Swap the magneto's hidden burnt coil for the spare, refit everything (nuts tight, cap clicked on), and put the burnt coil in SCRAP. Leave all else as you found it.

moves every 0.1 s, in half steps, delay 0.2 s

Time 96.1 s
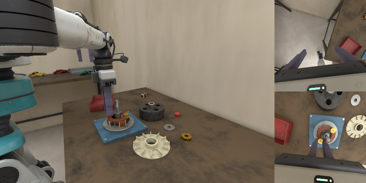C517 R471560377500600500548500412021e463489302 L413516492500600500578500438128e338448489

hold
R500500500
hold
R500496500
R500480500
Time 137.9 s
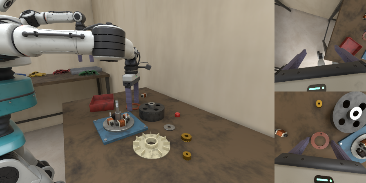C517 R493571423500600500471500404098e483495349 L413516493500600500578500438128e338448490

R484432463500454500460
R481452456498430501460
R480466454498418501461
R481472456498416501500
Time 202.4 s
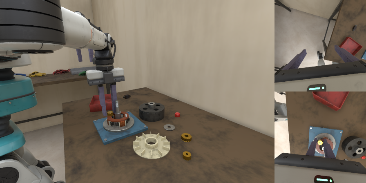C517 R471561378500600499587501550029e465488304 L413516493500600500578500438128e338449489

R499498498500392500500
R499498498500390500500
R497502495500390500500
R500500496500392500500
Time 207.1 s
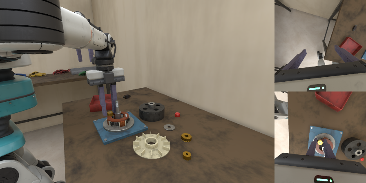C517 R471561378499600499583501556029e464488304 L413516492500600500578500438128e338449489

R498500496500390500500e496506496 Le501500502
R499500498502390499500
R501500497502392499500
R500500496500398500471
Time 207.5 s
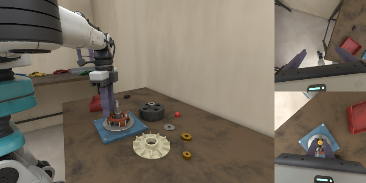C517 R471561377500600499516501599029e464489303 L413516492500600500578500438128e338449489

R502500499500436500500
R500500500500484500500
R501500502500542500500
R499500503500588500500
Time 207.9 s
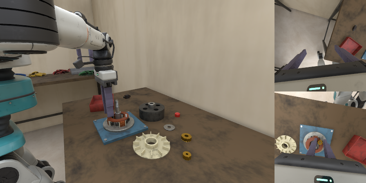C517 R471561377500600500450500586027e463488302 L413516492500600500578500438128e338449489

R499500503500608500500
R500500504500610500500
R500500504500610500500
R502500504500610500500
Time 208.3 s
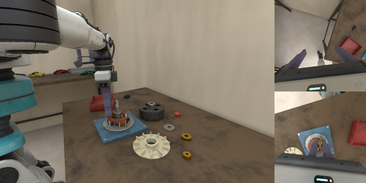C517 R471561377500600500500500600020e464488303 L413516493500600500578500438128e338449489

R502500504500610500500
R501500502500602500510
R501500502500564500509
hold
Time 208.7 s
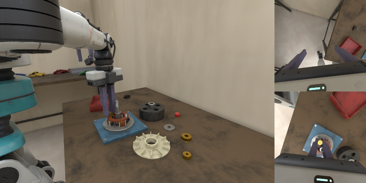C517 R471561378500600500574500567019e464488304 L413516493500600500578500438128e338449489

hold
hold
hold
R500500500500492500500
R499500498500454500500
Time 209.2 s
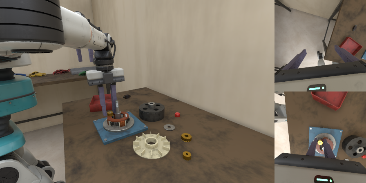C517 R471561378500600500590500543028e465488304 L413516492500600500578500438128e338449489

R498500496500412500500e499506498 Le501500502
R498500496500394500500
R499498498500392500500
R498500496500392500500
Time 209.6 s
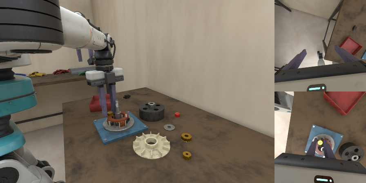C517 R471561378500600499570501571028e464489304 L413516493500600500578500438128e338449489

R498500496500390500500
R500500496500390500500
R501500497500398500472
R501500497500436500500
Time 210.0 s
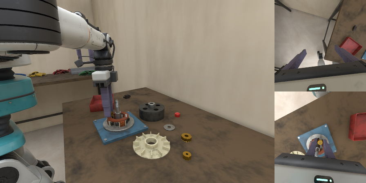C517 R471561377500600499495501600028e464488303 L413516493500600500578500438128e338449490

R500500500500484500500
R499500503500542500500
R499500503500588500500
R500500504500608500500
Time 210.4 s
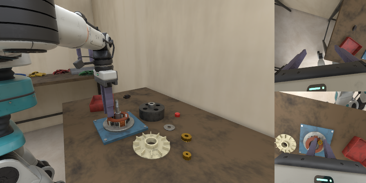C517 R471561377500600499450501587028e463488302 L413516492500600500578500438128e338449490

R500500504500610500500e504506504
R502500504500610500500
R502500504500610500500
R502500504500610500500
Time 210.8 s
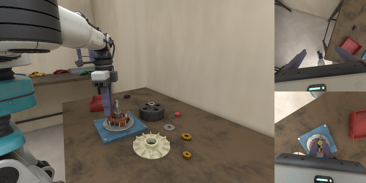C517 R471561377500600499521501598020e464488303 L413516493500600500578500438128e338449489

R503500501500604500510
R499500498500472500508
hold
hold
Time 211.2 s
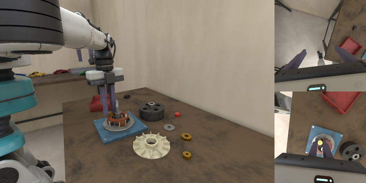C517 R471561378500600500585500553020e464488304 L413516492500600500578500438128e338449489

hold
hold
hold
R501500502502492499500
R500500500502454499500
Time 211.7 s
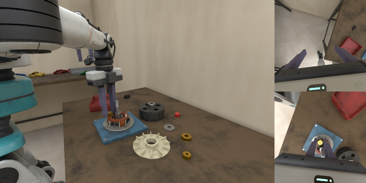C517 R471561378500600500565501576030e464488303 L413516492500600500578500438128e338449489

R498500496500414500500
R498500496500398500500
R498502496500402500472
R499500498500436500500
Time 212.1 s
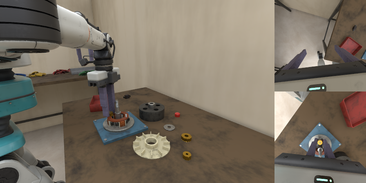C517 R471561378500600500536500593028e464488303 L413516492500600500578500438128e338449489

R500500500500482500500
R501500502500540500500
R500500504500586500500
R500500504500608500500
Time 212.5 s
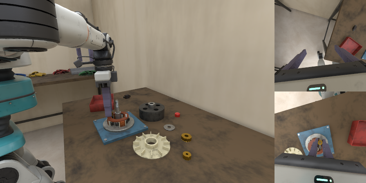C517 R471561377500600500490500600020e463488303 L413516492500600500578500438128e338449489

R503500505500612500500
R504500504500614500500e506506504
R504500503500606500500
R503500501500566500500
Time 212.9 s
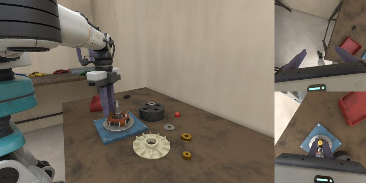C517 R471561378500600500549500587021e464488303 L413516492500600500578500438128e338449489

R500500500500524500500
hold
R500500500
R500500500500500500510
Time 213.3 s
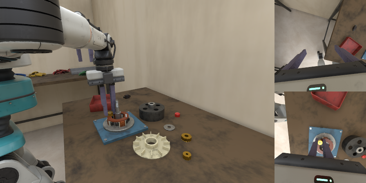C517 R471561378500600500590500543020e464488304 L413516493500600500578500438128e338449489

R500500500500500500509
R500500500500492500500
R499500498500454500500
R497500499500412500500
R496500497500394500500
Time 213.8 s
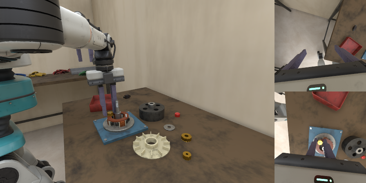C517 R471561378500600500587500549028e464488304 L413516493500600500578500438128e338449489

R498500496500392500500
R498500496500392500500
R499500498500390500500e498504496
R501500497500390500500
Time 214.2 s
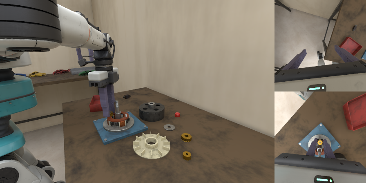C517 R471561378500600500527500596028e464488303 L413516492500600500578500438128e338449489

R503500496500400500472
R501500497500438500500
R499500498500476500500
hold
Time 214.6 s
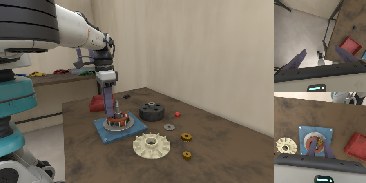C517 R471561377500600500453500588028e463488303 L413516492500600500578500438128e338449489

hold
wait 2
R499500503500546500500
R497500504500592500500
R498500505500612500500
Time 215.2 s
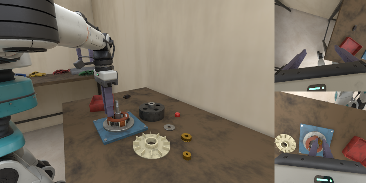C517 R471561377500600500452500588020e463488302 L413516492500600500578500438128e338449489

R500500500500464500500
R502500499500414500500
R502500499
hold
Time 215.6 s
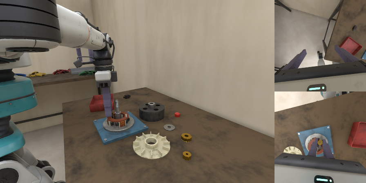C517 R471561377500600499475501597021e464488303 L413516492500600500578500438128e338449489

hold
R501500502502546499500
R500500504503594501500
R500500504501612502500
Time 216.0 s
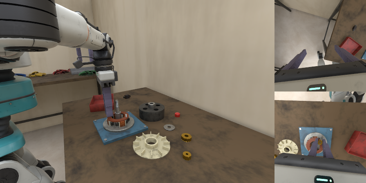C517 R471561377501600500467501594020e463487303 L413516492500600500578500438128e338449489

R500500504500612500500
R502500504500612500500
R502500504500604500500
R502500504500566500500
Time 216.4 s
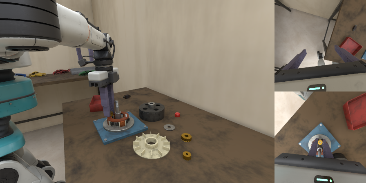C517 R471561378500600500537500593021e464487303 L413516492500600500578500438128e338449489

R501500502500524500500
hold
hold
R501500502500500500510
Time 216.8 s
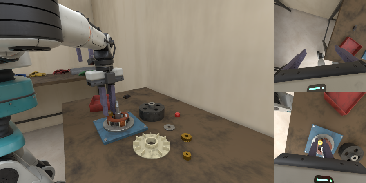C517 R471561378500600500577500564021e464487304 L413516492500600500578500438128e338449489

R501500502500500500507
hold
hold
R500500500
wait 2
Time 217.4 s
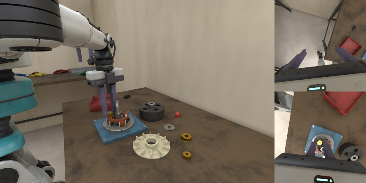C517 R471561378500600500577500564028e464487304 L413516493500600500578500438128e338449489

hold
R499478498
R499452498
R500432500
R502420499
R512418492500498500500e506508504
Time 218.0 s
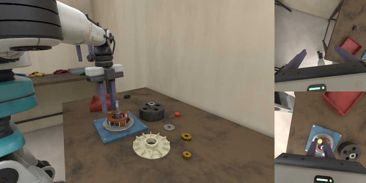C517 R471556378500600500577500564028e464487303 L413516492500600500578500438128e338449489

R526430480500494500500
R550472462500484500500
R572516447498474501500
R581536438498466501500
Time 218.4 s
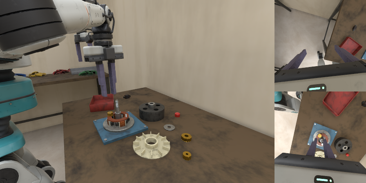C517 R474539376500600501575499566028e464488303 L413516493500600500578500438128e338449489

R581538438499462498500
R581540438501458497500
R581540438499456498500
R582540440499456498500
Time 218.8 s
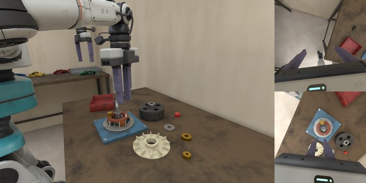C517 R490544364499600500557500582028e457485297 L413516492500600500578500438128e338449489

R582540440499456498500e503506501
R582540440501456497500e507508505
R582538440501456497500e515508513
R578538441499462498500
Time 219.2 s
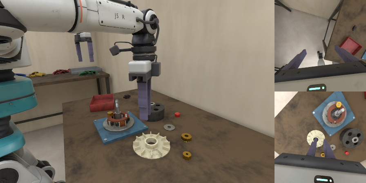C517 R508553350499600500528500596028e456485296 L413516493500600500578500438128e338449489

R574536446499468498500
R563532456499474498500
R551524464499482498500
R537518475499488498500
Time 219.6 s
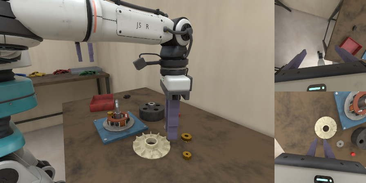C517 R523560338499600501502499600028e460487299 L413516493500600500578500438128e338449489

R523512484
R512506492499498498500
hold
hold
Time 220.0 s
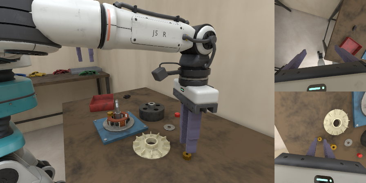C517 R533565331499600500489499599028e464489303 L413516493500600500578500438128e338449489

hold
hold
R500516500e501488502 Le499490503
R500532500
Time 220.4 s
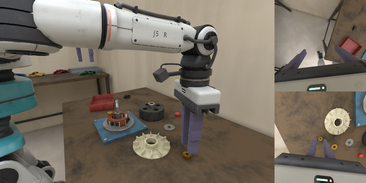C517 R534565330500600500489500599028e464489303 L413516493500600500578500438128e338449489

R500534500
R502526499
R500512500
R500504500
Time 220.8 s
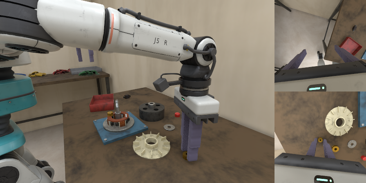C517 R534571330500600500489500599028e465488304 L413516493500600500578500438128e338448490

hold
R500500500499500498472
hold
hold
hold
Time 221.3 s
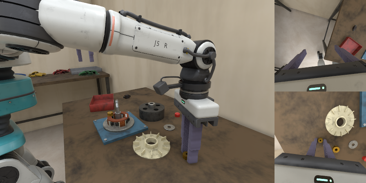C517 R534572330500600500489500599028e465488304 L413516493500600500578500438128e338448490

hold
hold
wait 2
R501478502
R496456504501498502500
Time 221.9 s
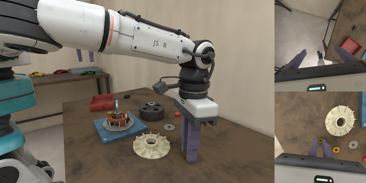C517 R534572330500600500489500599019e465488304 L413516492500600500578500438128e338448490

R478442520501496502500
R460438537500492500500
R444444554500488500500
R434456561500482500500
